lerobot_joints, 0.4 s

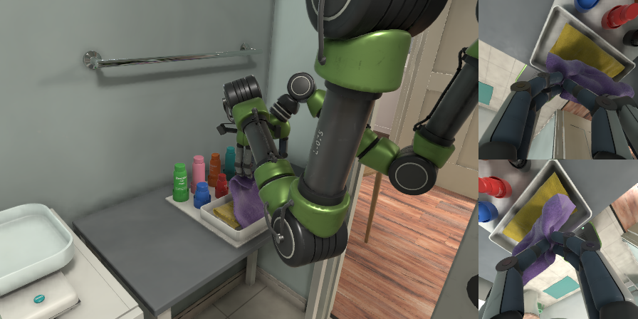R joints -21 7 115 24 -91 146, 476 -21 164, -2 -3 -100, -46 -89 3, 2, tips 0 -21 144, 12 -2 145, -12 -3 145. L joints -13 1 123 25 -94 147, 457 88 174, -2 2 -100, 57 -82 -3, 0, tips 0 16 144, 12 -2 144, -12 0 146. Torso joints 609. Base. Camera -176 597 581, 72 -55 -41, -59 -81 5
{"right_j1.pos": -21.4, "right_j2.pos": 6.8, "right_j3.pos": 114.9, "right_j4.pos": 24.1, "right_j5.pos": -91.1, "right_j6.pos": 145.9, "right_grip.pos": 1, "right_thumb_x.pos": 0.0, "right_thumb_y.pos": -20.9, "right_thumb_z.pos": 144.3, "right_index_x.pos": 11.5, "right_index_y.pos": -1.8, "right_index_z.pos": 145.4, "right_middle_x.pos": -11.5, "right_middle_y.pos": -2.6, "right_middle_z.pos": 145.4, "left_j1.pos": -13.3, "left_j2.pos": 1.3, "left_j3.pos": 123.3, "left_j4.pos": 24.5, "left_j5.pos": -94.0, "left_j6.pos": 146.8, "left_grip.pos": 0, "left_thumb_x.pos": 0.0, "left_thumb_y.pos": 15.7, "left_thumb_z.pos": 144.0, "left_index_x.pos": 11.5, "left_index_y.pos": -2.1, "left_index_z.pos": 143.9, "left_middle_x.pos": -11.5, "left_middle_y.pos": 0.0, "left_middle_z.pos": 146.1, "t1.pos": 608.8, "forward.pos": 0.0, "left.pos": 0.0, "turn_left.pos": 0.0}

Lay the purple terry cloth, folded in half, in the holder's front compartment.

{"right_j1.pos": -20.0, "right_j2.pos": 11.7, "right_j3.pos": 101.6, "right_j4.pos": 24.9, "right_j5.pos": -83.7, "right_j6.pos": 141.2, "right_grip.pos": 0, "right_thumb_x.pos": 0.0, "right_thumb_y.pos": -13.8, "right_thumb_z.pos": 141.8, "right_index_x.pos": 11.5, "right_index_y.pos": -7.5, "right_index_z.pos": 142.6, "right_middle_x.pos": -11.5, "right_middle_y.pos": -8.0, "right_middle_z.pos": 142.9, "left_j1.pos": -10.4, "left_j2.pos": 5.6, "left_j3.pos": 111.2, "left_j4.pos": 25.9, "left_j5.pos": -87.7, "left_j6.pos": 141.0, "left_grip.pos": 0, "left_thumb_x.pos": 0.0, "left_thumb_y.pos": 8.8, "left_thumb_z.pos": 141.8, "left_index_x.pos": 11.5, "left_index_y.pos": -0.8, "left_index_z.pos": 143.1, "left_middle_x.pos": -11.5, "left_middle_y.pos": 7.5, "left_middle_z.pos": 142.8, "t1.pos": 608.8, "forward.pos": 0.0, "left.pos": 0.0, "turn_left.pos": 0.0}
